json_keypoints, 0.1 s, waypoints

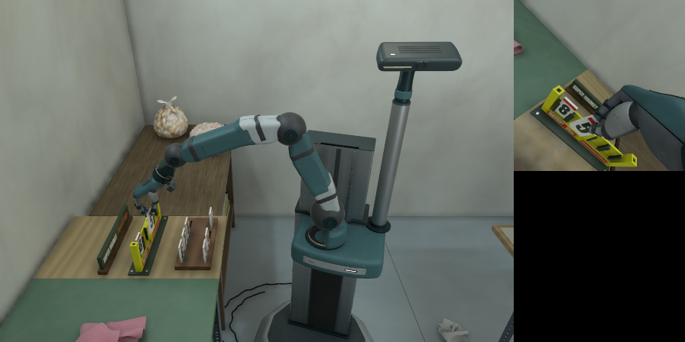R 256 -563 1020, -1 0 -100, 32 -95 0, 1, tips 15 39 125, 20 55 125, 4 55 126. Base. Camera 1122 105 1803, -81 -27 -52, -31 95 -1
{"arm": {"points": [258.1, -563.2, 1140.1, 253.0, -553.0, 1020.1, 259.9, -573.3, 1020.0], "thumb": [14.7, 38.5, 124.9], "index": [20.3, 55.2, 125.0], "middle": [3.7, 54.7, 125.7]}, "base": [0.0, 0.0, 0.000]}

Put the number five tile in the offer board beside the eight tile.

{"arm": {"points": [269.0, -573.0, 1139.9, 263.8, -564.7, 1019.9, 270.5, -584.2, 1020.0], "thumb": [14.3, 49.0, 121.7], "index": [20.5, 49.3, 122.7], "middle": [4.3, 50.4, 124.5]}}
